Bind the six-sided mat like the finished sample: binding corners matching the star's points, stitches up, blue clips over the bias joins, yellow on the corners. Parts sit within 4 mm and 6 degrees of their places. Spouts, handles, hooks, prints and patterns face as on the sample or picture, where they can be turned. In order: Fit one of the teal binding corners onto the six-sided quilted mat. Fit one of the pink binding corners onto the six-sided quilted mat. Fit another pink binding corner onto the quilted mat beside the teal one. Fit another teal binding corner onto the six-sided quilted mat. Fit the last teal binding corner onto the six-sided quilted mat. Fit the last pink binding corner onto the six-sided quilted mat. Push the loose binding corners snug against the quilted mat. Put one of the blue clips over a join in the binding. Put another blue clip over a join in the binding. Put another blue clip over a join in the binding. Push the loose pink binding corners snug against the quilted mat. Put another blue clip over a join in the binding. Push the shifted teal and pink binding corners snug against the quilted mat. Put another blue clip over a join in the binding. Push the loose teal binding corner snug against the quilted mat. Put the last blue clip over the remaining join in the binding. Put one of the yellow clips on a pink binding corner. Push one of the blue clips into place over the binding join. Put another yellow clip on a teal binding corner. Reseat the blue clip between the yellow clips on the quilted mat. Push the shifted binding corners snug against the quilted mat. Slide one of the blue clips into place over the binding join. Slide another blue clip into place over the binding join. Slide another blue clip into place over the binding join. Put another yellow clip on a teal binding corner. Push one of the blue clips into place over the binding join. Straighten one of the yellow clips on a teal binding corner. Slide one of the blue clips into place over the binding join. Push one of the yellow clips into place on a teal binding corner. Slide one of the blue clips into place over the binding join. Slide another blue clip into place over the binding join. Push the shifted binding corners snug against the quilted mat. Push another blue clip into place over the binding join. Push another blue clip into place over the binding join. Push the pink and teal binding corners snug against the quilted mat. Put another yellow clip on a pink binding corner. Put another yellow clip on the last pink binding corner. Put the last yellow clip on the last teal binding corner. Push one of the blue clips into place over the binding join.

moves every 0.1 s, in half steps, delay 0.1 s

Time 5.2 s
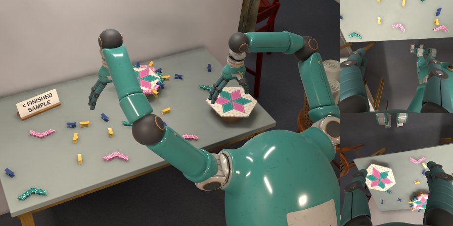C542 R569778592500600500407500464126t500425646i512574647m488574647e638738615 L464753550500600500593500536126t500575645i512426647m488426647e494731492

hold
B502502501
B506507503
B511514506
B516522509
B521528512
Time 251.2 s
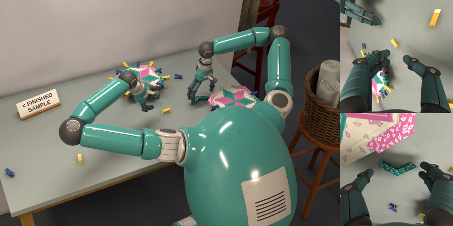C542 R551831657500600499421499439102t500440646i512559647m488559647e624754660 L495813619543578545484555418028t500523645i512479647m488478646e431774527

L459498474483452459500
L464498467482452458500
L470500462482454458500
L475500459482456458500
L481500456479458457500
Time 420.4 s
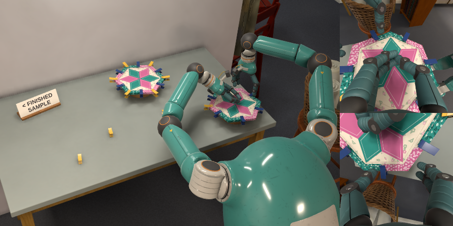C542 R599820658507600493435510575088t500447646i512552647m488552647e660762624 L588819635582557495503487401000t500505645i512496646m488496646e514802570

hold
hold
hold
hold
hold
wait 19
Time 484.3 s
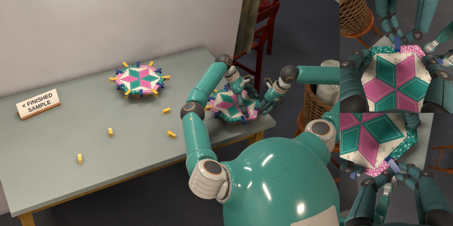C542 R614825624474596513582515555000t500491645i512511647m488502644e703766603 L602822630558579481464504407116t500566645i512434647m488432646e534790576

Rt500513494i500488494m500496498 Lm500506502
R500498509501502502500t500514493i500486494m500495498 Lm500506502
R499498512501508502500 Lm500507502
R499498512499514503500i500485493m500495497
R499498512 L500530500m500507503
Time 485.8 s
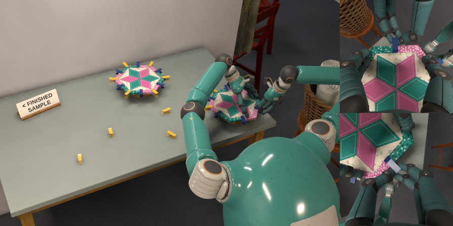C542 R614825626474595515586516549000t500493645i512511647m488501643e703766603 L602822630558579481464504407116t500567646i512434647m488433646e535790576

Lt500500499
hold
Lm500510503
hold
Lt500499501m500511503
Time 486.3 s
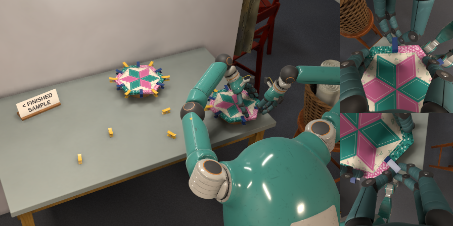C542 R614825626474595515586516549000t500493645i512511647m488501643e703766603 L602822630558579481464504407116t500567645i512434647m488433646e534790576

hold
hold
hold
Lt500498501m500512503
hold
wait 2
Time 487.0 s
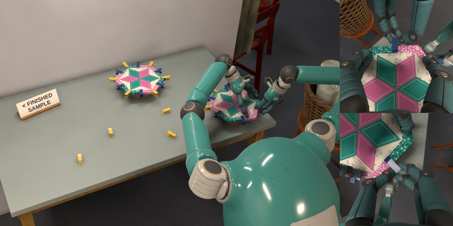C542 R614825626474595515586516549000t500493645i512511647m488501643e703766603 L602822630558579481464504407117t500568645i512434647m488433646e534790576

Rt500512494i500484492 Lm500513503
Lt500497502
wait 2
R497498504t500507497i500491496m500498499
R496500502t500501500i500499500m500499500 Lm500514503
R498500501t500499500i500501500m500501500
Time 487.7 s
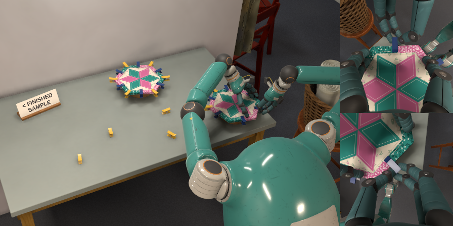C542 R614825626474595515586516549000t500493645i512511647m488501643e703766603 L602822630558579481464504407116t500567646i512434647m488433646e535790576

R502500499t500497500i500503500m500503500 L500526500
R512498498t500496500i500503500m500504500 L500498500
R523498497t500491500i500507500m500509501 L500470500t500496500
R538496495500496500500t500489499m500512502 L501464502501496502500t500498500m500511503
R546496498500490500500t500491500i500503500m500512503 L502474504501488502500t500501499m500495499
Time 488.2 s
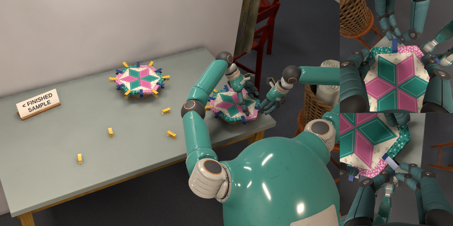C542 R618824625473595515585516550012t500485645i512518647m488509644e707766599 L602817630557580481464504407107t500564646i512434647m488446649e535787576

R543498516500478500500t500496500i500501499m500509502 L502490508500482500500m500490498
R531500536499466498500 L499498512502478499500t500502499m500489497
R519502549499462498500 L500502513502476499500
R512502552500460500500m500502500 L500502513500476500500
R506502553500460500500 L502502512500476500500
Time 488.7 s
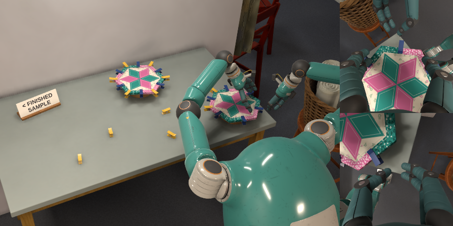C542 R626824634470595507568516572021t500480645i512519646m488518646e710766595 L603816633559580494484504401114t500566645i512434647m488435647e530788576

R500500555500460500500 L500500513502476499500m500499500e478498496
R493500554499460498500 L498500513502476499500
R490502553502460499500 L498500513500476500500
R485502552502460499500 L498502513500476500500
R478500548500460500500 L498500513500476500500
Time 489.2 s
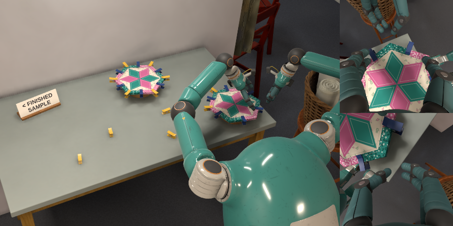C542 R625824646470595497541515590021t500480645i512519646m488519646e704767603 L603816637559580506504505400115t500567645i512434647m488434647e525788575

R468500542500460500500e446506547 L497500511500476500500
R464502538502460499500e444504544 L497500511500476500500
R462500534502460499500e442504540 L497502511502476499500
R464500531500464500500 L495502512502476499500
R472500524501472502500 L495500512500476500500
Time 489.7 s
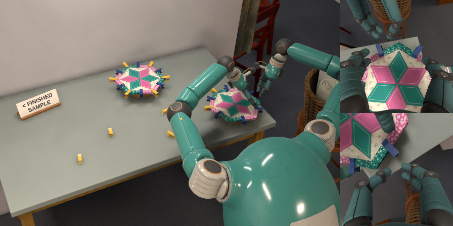C542 R616824657474596486505516599021t500480645i512519646m488519646e690769615 L602816640557580520526505404115t500567645i512434647m488434647e522788574

R484500516501482502500 L495498512500476500500
R493502508500492500500 L494500510500476500500
L493500508501476502500
L491500509501476502500
L494500510502476499500
